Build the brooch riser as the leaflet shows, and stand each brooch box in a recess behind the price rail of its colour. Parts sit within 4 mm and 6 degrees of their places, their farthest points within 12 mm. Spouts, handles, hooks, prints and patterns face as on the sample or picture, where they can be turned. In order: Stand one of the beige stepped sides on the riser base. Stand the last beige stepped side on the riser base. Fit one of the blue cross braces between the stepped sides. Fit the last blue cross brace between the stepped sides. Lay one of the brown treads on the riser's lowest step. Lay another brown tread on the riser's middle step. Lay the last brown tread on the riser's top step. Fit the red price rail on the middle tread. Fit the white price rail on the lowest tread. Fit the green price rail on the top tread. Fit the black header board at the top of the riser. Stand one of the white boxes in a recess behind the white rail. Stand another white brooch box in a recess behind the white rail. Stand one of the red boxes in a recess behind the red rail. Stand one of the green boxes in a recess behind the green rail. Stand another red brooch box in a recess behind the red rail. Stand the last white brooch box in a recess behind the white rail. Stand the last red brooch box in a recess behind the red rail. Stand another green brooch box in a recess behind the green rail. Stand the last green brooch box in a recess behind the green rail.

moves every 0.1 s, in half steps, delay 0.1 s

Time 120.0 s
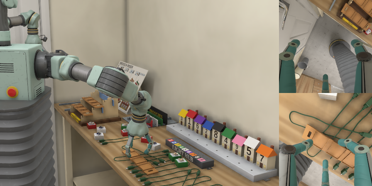C514 R491657621492598517544519412077t500454647i540523646m460523646e471566553 L345582768500600500600500496142t500582647i571459647m429459647e302532713

R497524496e511500510
R499522497e512498511
R498520499e515500515
R498514499e512498511
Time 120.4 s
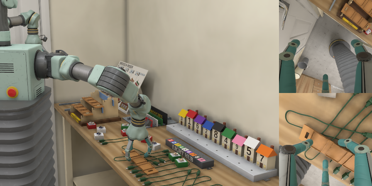C514 R491661621493598519544520412077t500454647i540523646m460523646e472566554 L345582768500600500600500496142t500582647i571459647m429459647e302532713

R498510499e509504509
hold
hold
Ri499501501
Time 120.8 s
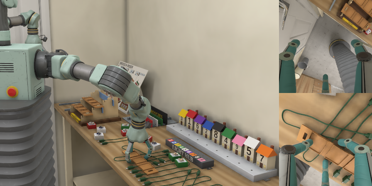C514 R491663621493598519544520412077t500454647i540523646m460523646e474566556 L345582768500600500600500496142t500582647i571459647m429459647e302532713

hold
Rm500501501
Rm501501501
Rt500509500i493496501m508496501
R497500496t500502500i497499500m503499500
Rt500503499i494497499m506498499
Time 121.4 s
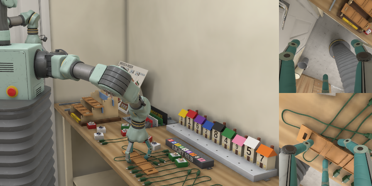C514 R491663621494598518544519412072t500458647i539522647m462521647e474566556 L345582768500600500600500496142t500582647i571459647m429459647e302532713

R496500498t500503499i492496499m505498499
hold
hold
Rt500503500i495498499m503498500
